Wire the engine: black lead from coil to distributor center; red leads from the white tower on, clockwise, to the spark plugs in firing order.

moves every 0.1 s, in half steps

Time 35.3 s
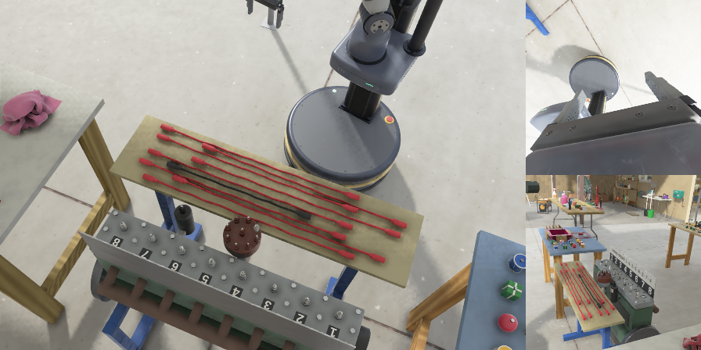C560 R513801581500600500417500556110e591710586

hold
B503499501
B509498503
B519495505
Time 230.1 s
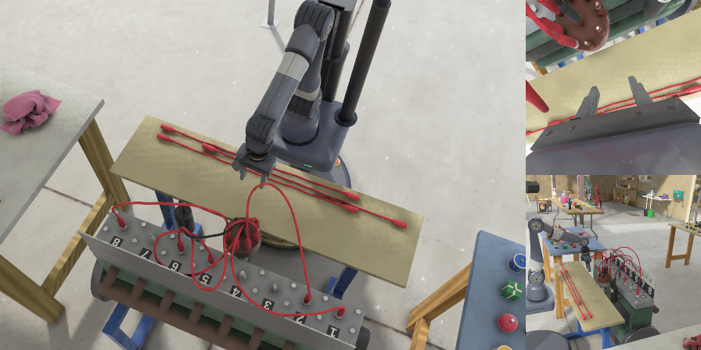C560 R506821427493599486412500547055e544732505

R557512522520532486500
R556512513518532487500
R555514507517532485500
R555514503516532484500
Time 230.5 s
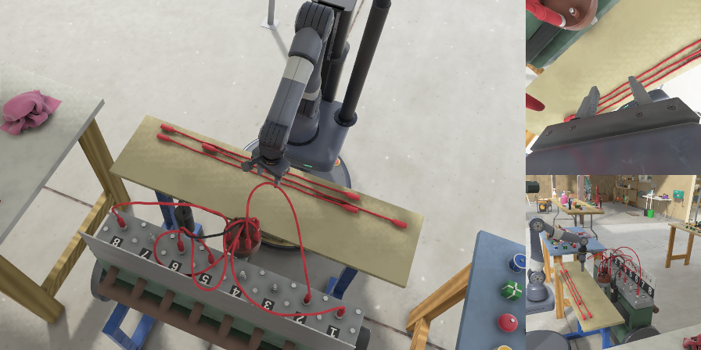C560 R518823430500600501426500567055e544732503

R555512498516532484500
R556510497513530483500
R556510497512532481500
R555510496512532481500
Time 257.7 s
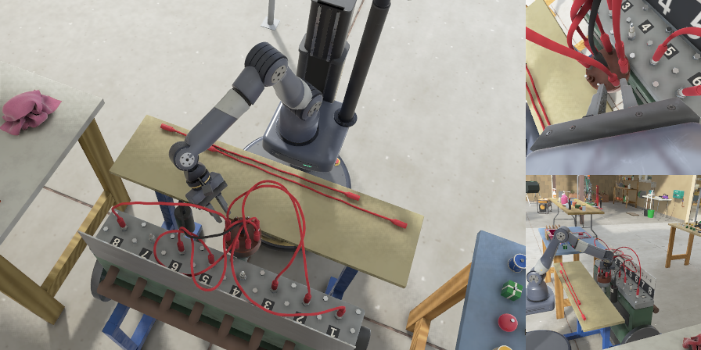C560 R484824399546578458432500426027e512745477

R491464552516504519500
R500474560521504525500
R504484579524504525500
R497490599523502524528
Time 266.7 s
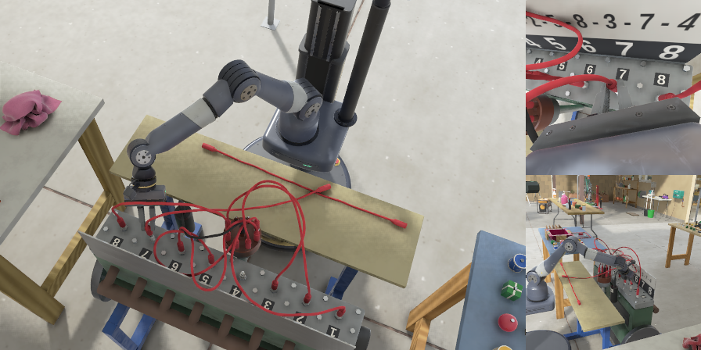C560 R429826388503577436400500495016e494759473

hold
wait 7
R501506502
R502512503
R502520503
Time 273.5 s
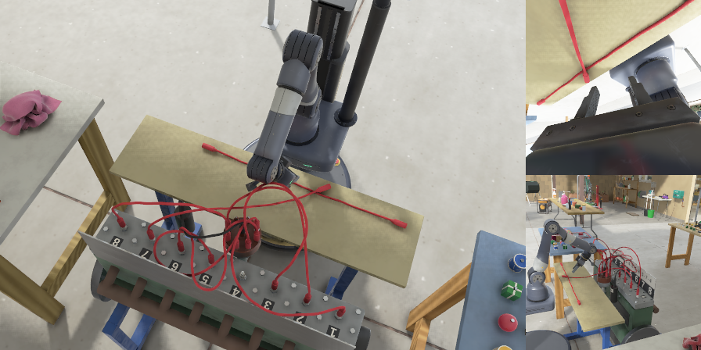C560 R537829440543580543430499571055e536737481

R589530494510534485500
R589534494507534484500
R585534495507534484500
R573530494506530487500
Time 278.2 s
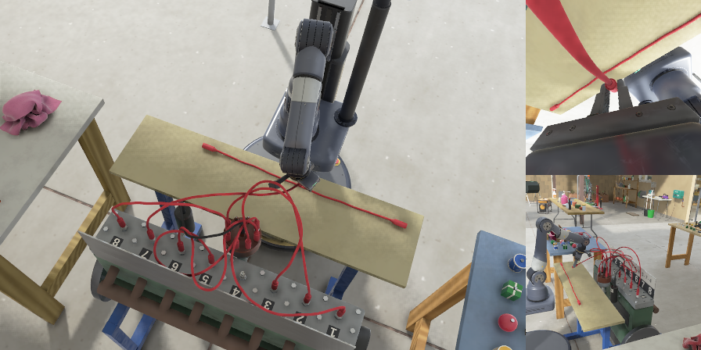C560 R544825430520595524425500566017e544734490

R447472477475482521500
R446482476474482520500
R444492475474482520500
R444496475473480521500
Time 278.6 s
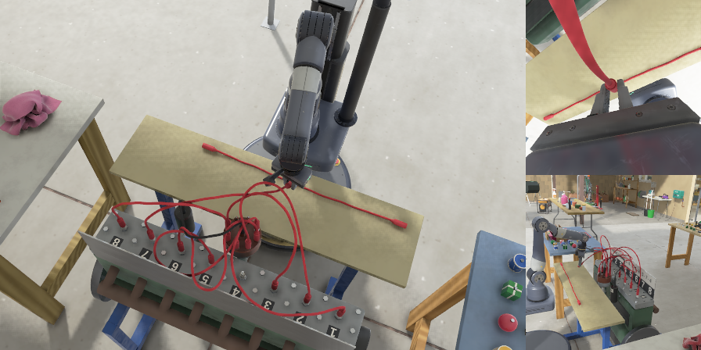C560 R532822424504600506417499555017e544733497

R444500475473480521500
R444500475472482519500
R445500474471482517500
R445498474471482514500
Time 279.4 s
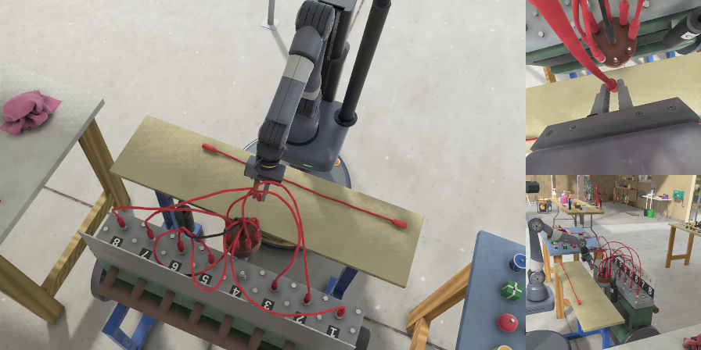C560 R508822412487591461404498529017e545732505

R444502475469480506500
R442504476471482505500
R444508472473482504500
R448512470474484503500
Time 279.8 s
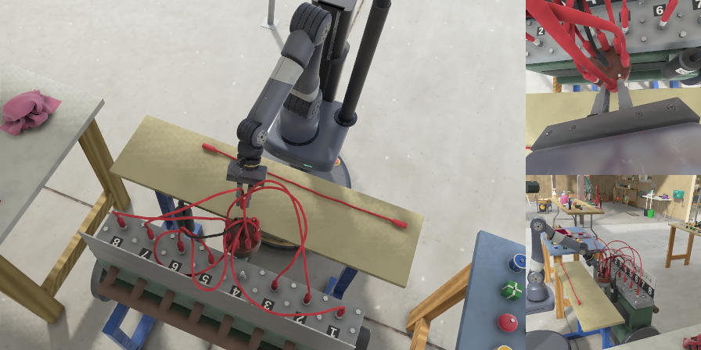C560 R496823406491580441401500516017e542732502

R467510471483490503500
R484506472
R497502483
hold
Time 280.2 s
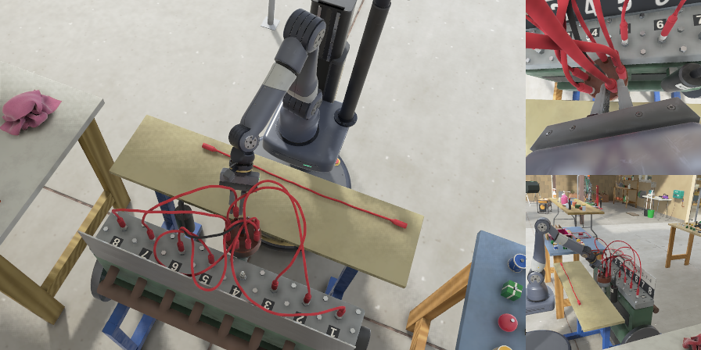C560 R493825401492577437401500513017e537733497

hold
hold
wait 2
R500506500
R500514500
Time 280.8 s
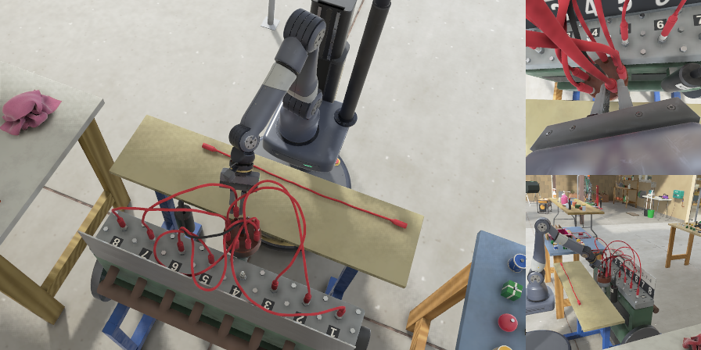C560 R493825401492577437401500513017e537733496

R500520500
R501524502
R499526503
R499526503
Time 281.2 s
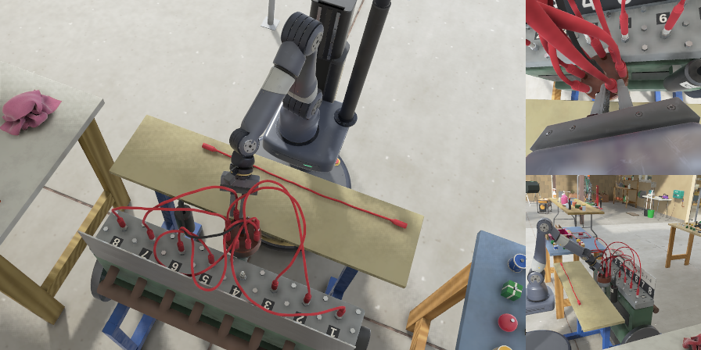C560 R493830401492577437401500513017e536734494

R501526502
R499532503
R499538503
R499546503
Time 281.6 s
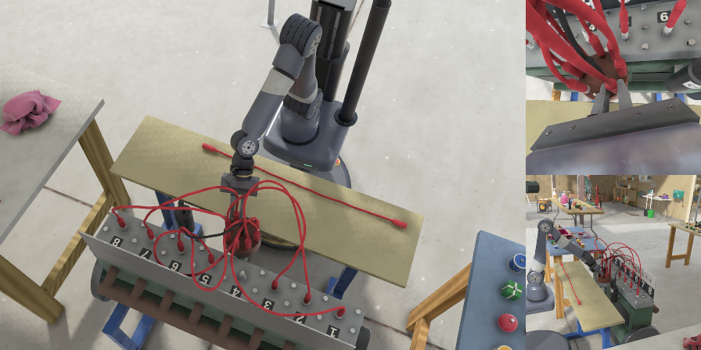C560 R493832401491575435401500513017e534734492

R499542503
R499536503
R499520503
R499504503508500498500
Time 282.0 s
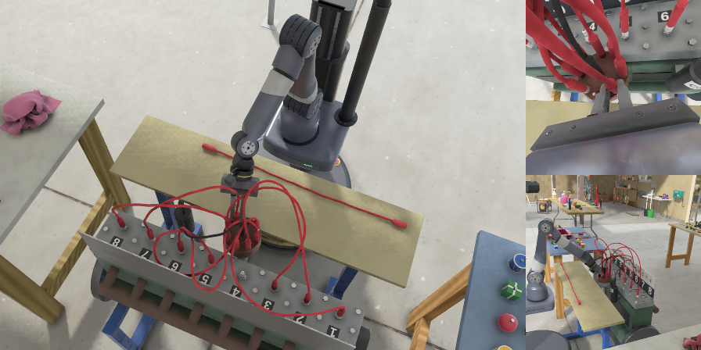C560 R493833401491574434401499513017e534734492

R499498503
R499494503
hold
hold
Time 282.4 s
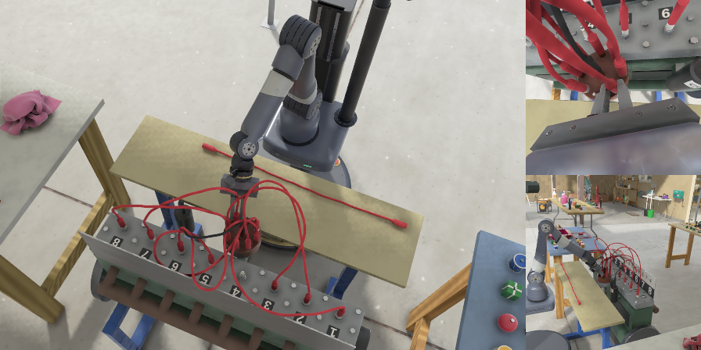C560 R493833401492577436401500513017e534734492

R499496503
R499500503500500500510
hold
hold
hold
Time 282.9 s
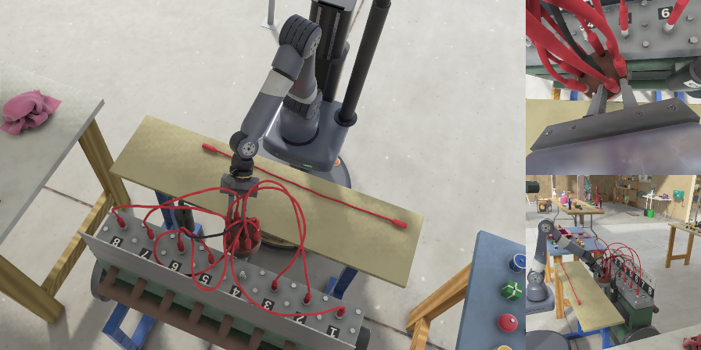C560 R493833401492577436401500513027e534734492

R499498503
R501490509
R501480518
R504470530
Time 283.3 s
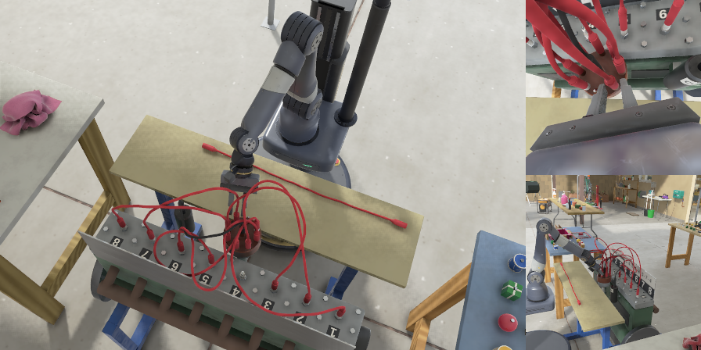C560 R493830404492577436401500513027e536734495

R505466541
R505466564504496500500
R505472585509492499528
R501482592518486499500
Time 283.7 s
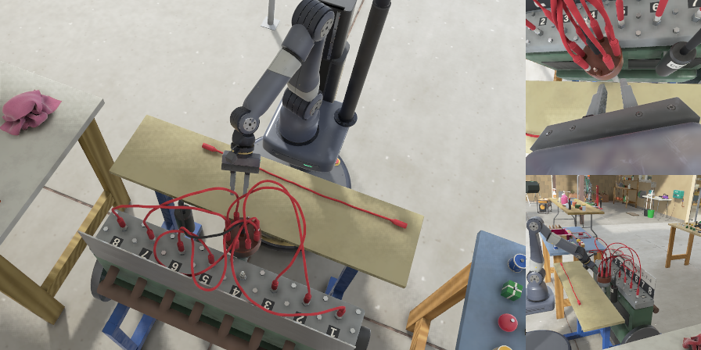C560 R494823419495580440400500508031e544732506

R496492588524480498500
R489500573527478498500
R488504558531476501500
R485508550532476502500
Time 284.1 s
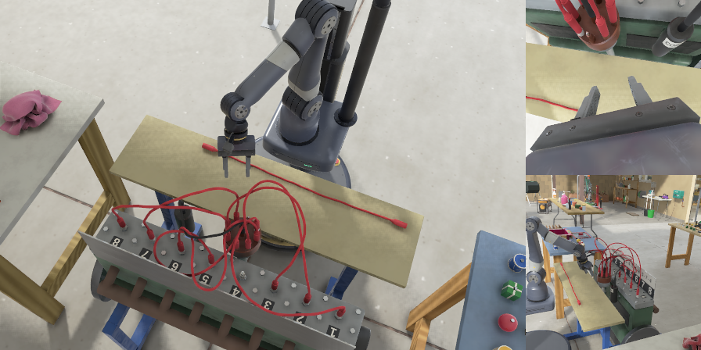C560 R492823434503590457400500491055e546732509

R482510545530476503500
R482510541530476503500
R482510536529476506500
R483510535529476506500
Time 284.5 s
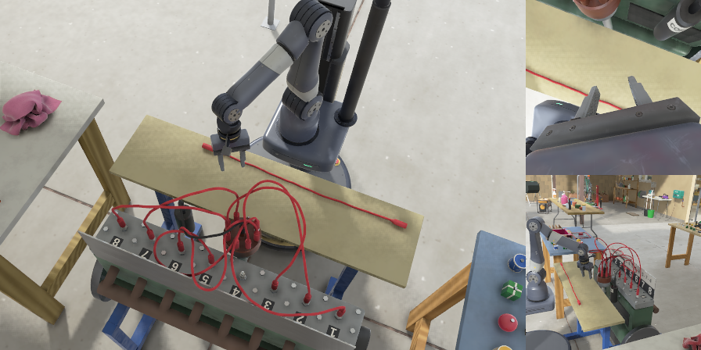C560 R489826443506598479404500474055e542732506

R483510535528478509500
R482512533527478510500
R482512533527476510500
R482512533528476512500
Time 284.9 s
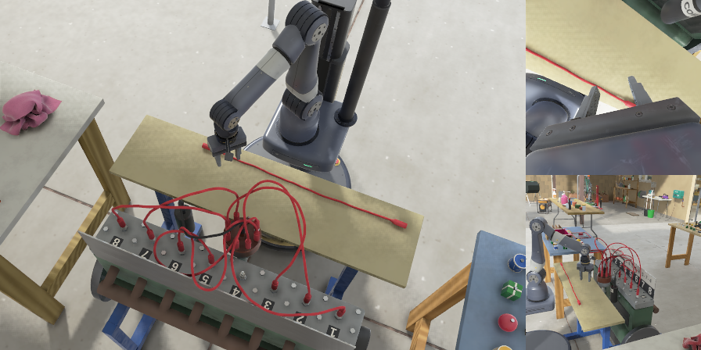C560 R485828450500600500410500457055e539732503

R482512533527476514500
R483514531525476515500
R483514531525478515500
R483514531523478516500
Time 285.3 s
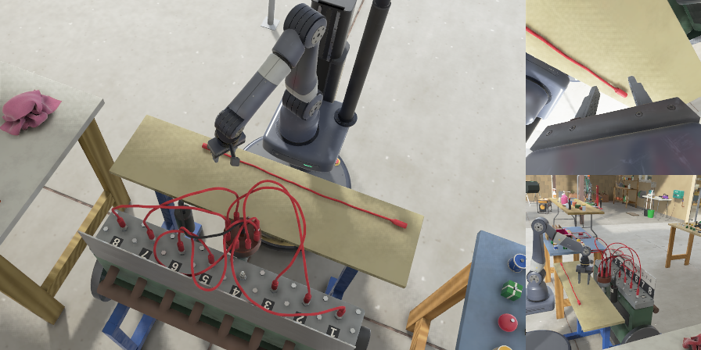C560 R481831456489598516417500444055e538733501

R483512531522476517500
R481512532522476517500
R483512531523478519500
R483514531521476520500
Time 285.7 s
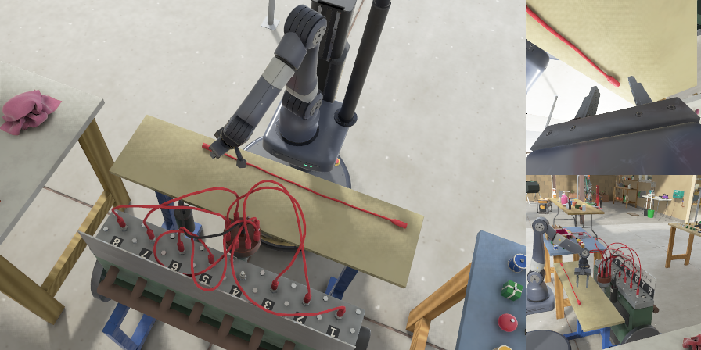C560 R477834463472592529428500430055e538733500

R483514531519476521500
R481512532518476522500
R480512530519476524500
R482512529517476525500
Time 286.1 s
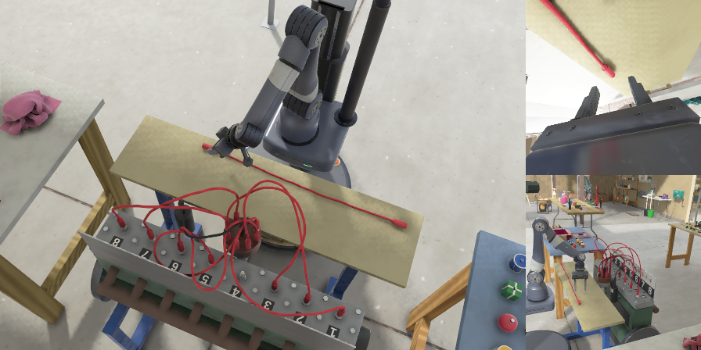C560 R473837470449579534444500417055e539733499

R484512528514478524500
R485512530513480522500
R486510527512482521500
R489508518509486516500
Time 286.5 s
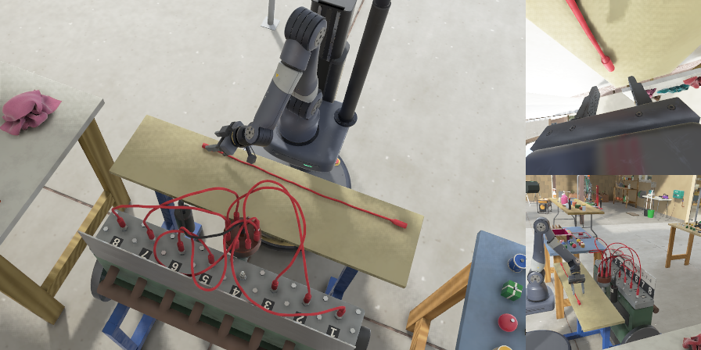C560 R470839475434568533455500410055e538733498

R494504510505490509500
R496502505
hold
hold
hold
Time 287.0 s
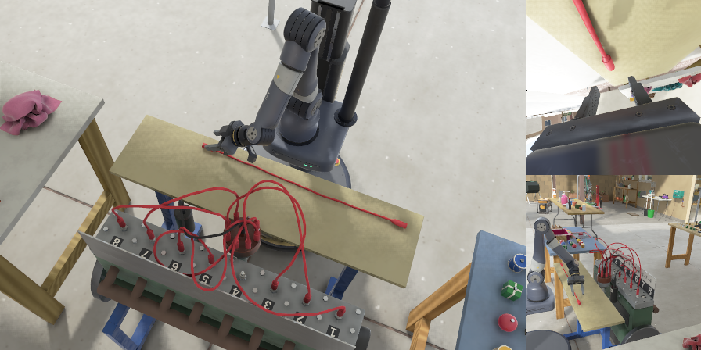C560 R469840476430564531460500409055e538733497

R498510504500500500475
R494522506
R491536505
R491546505
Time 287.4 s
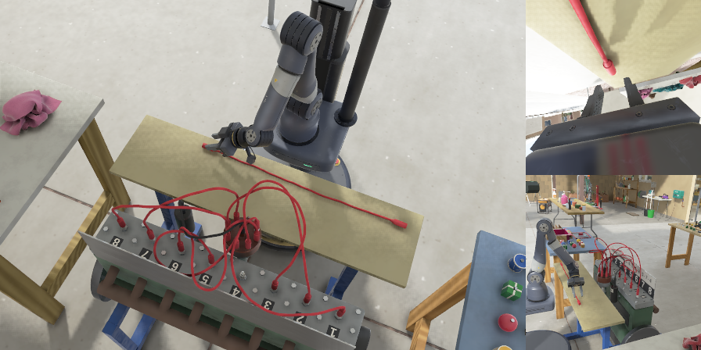C560 R468844477430564531460500409035e534734493

R495542503
R498534501
R501522502
R501514502
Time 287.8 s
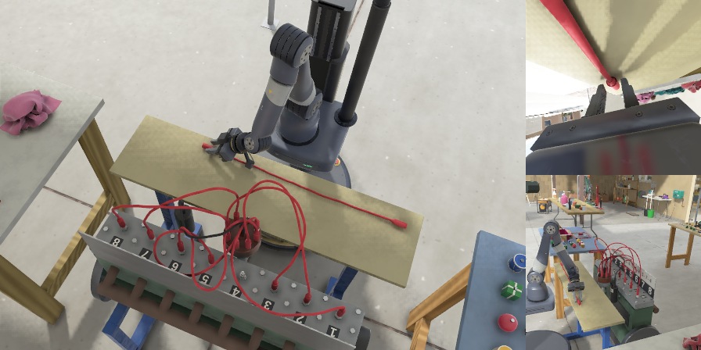C560 R467852478430564531459500409030e528737486

R500506500
hold
R500500500
R500500500498502501470
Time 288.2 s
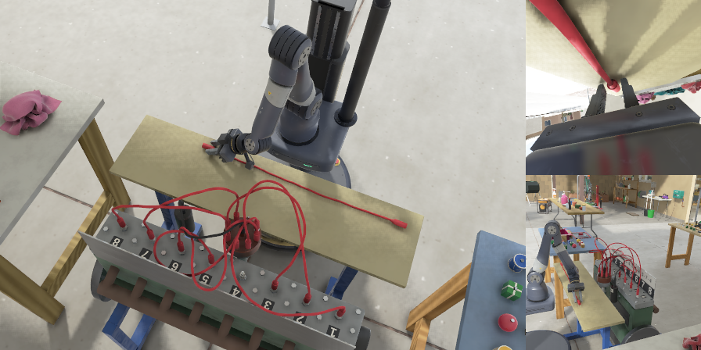C560 R467853478430564531459500409030e528737485

hold
R498500501500500500500
hold
hold
R501500502
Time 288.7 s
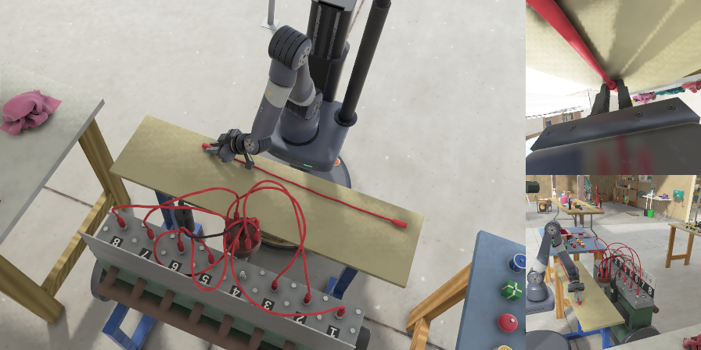C560 R467853478430564531459500409016e527737485

R501492502
R500476500
R501460495498504497500
R506450487495512491500
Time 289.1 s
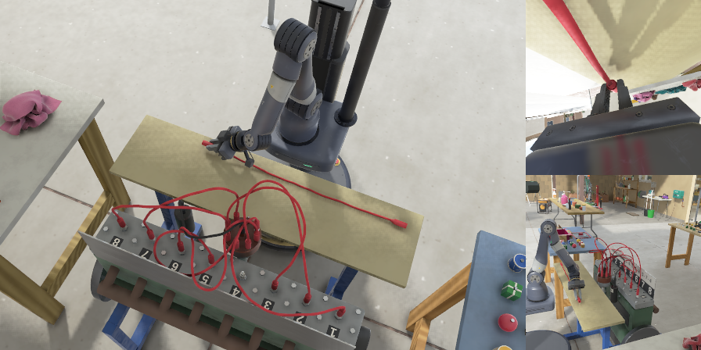C560 R467847477432566532457500410016e531735490

R511454480491520484500
R514462473488526479500
R519468468487528478500
R519468466485528479500
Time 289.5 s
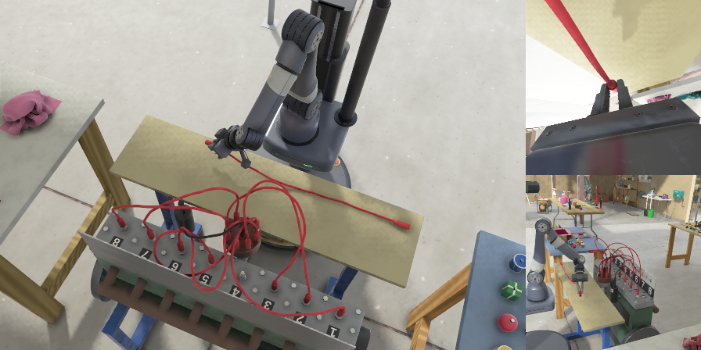C560 R471839471449578537441500419016e536733496

R522464462483528480500
R523460461483528480500
R523458461483528482500
R523458461481530483500
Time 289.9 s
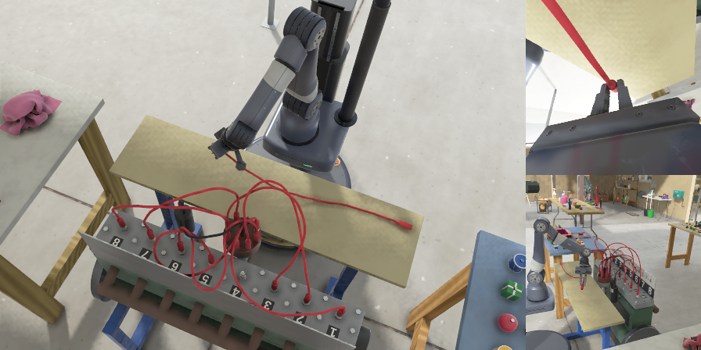C560 R476831463467587536427500432016e538733498

R523458461479530484500
R523458461479530484500
R522464462480528486500
R521468460479528487500
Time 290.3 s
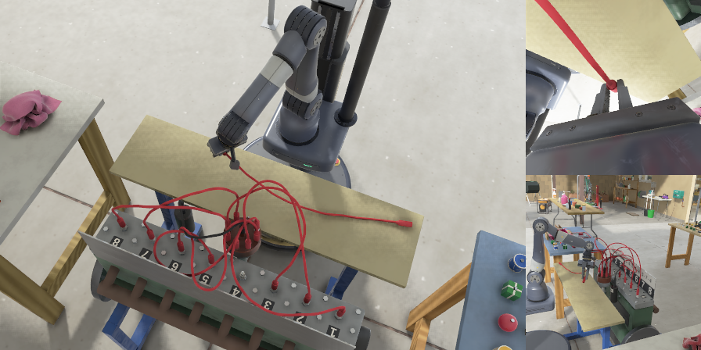C560 R482821453486596526412500452016e538733499

R521478460477528488500
R521488460475528489500
R522494459475528489500
R522498462474528492500
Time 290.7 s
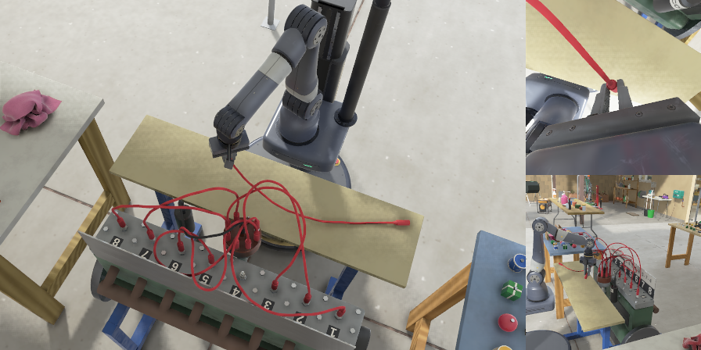C560 R486819445496599512405500468016e538733500

R520498463475530494500
R520500463476528495500
R521500460475528496500
R521500460473528497500
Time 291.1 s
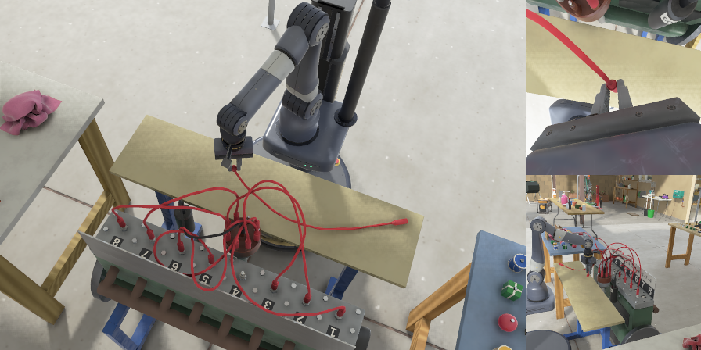C560 R491819436501600491400500493016e540732502

R519500461474528499500
R519500461474528499500
R521498460473528502500
R520498458474528503500
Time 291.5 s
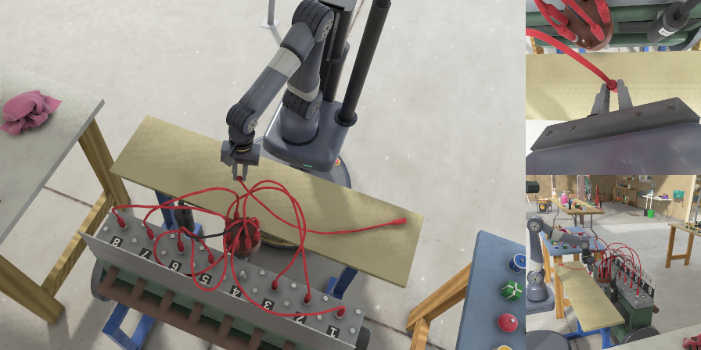C560 R495819427496596472401500514016e543732506

R518498459474528503500
R518500459475528505500
R520498458475528508500
R519500457476530510500
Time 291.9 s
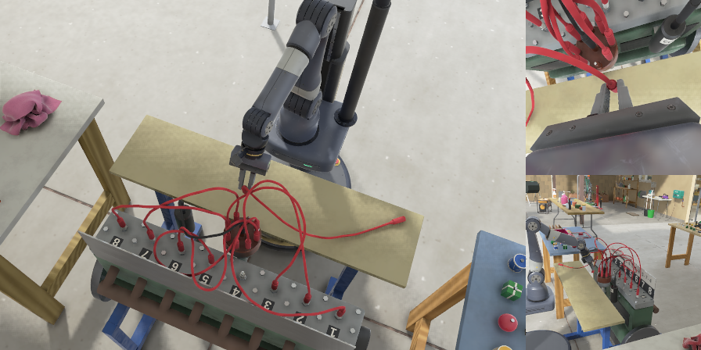C560 R499819418484589458406500535016e546732509

R519500457478530510500
R518502455478530510500
R515506454478528510500
R513512455483526510500
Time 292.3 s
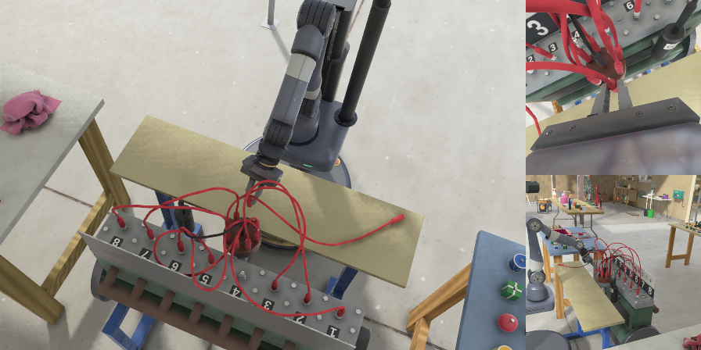C560 R503820408467580450416499554016e546732508

R505510458488520507500
R493506467492510502500
R488504479496504500500
hold
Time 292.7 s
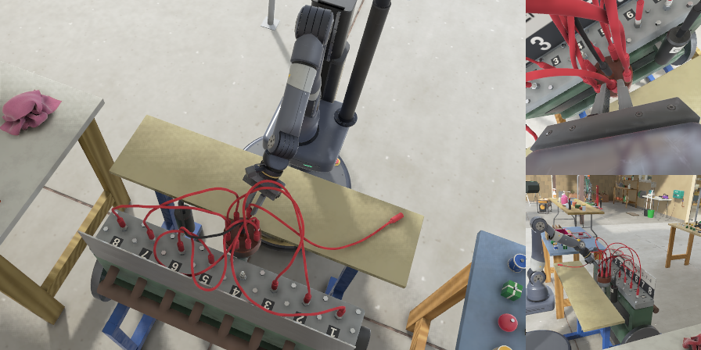C560 R502822401461577449420500560016e544732501

hold
R498498501
hold
hold
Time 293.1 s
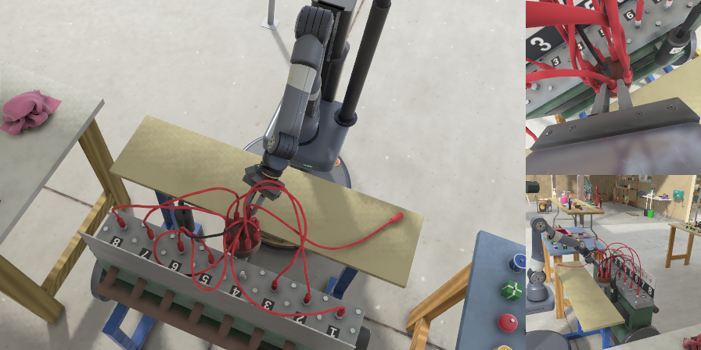C560 R502822401461577449420500560016e544732500

hold
R499506503
R499514503498500501500
R499520503
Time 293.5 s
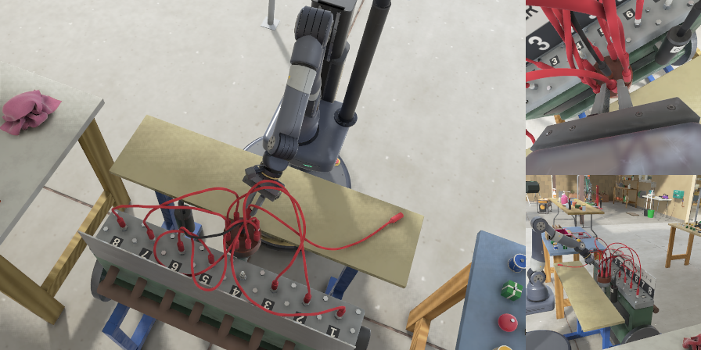C560 R502823401461576448420500560016e544732500

R501524502
R500526500
R500526500
R499526503
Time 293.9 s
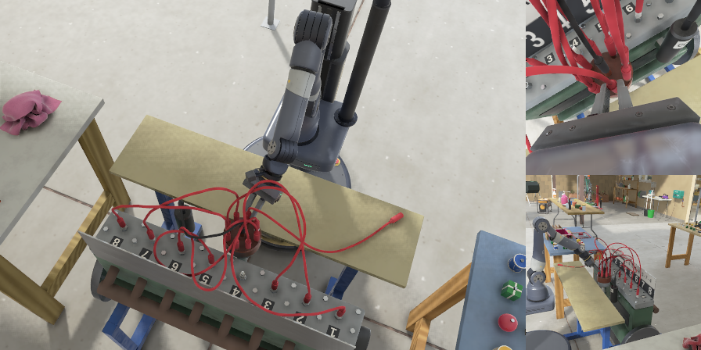C560 R502829402460576448420500560016e543733497

R501530502
R501538502
R500540500
R501540502
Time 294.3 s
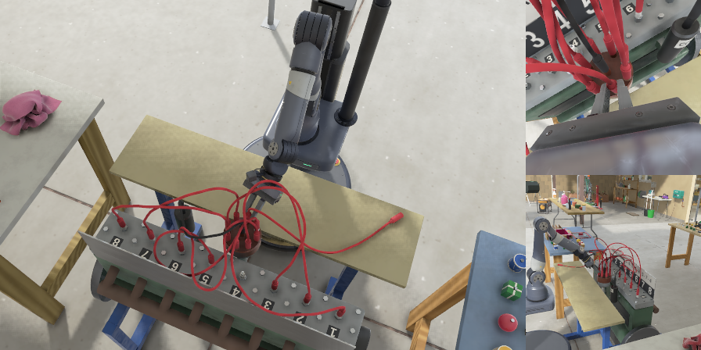C560 R502830402459574446420500560017e543733495

R501538502
R501522502
R501506502
R501500502
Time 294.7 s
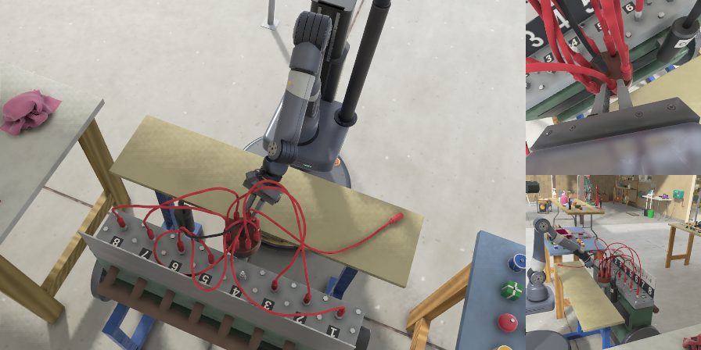C560 R502830401460575447420500560016e543733496

R501496502
hold
hold
R501498502
R501500502500500500510
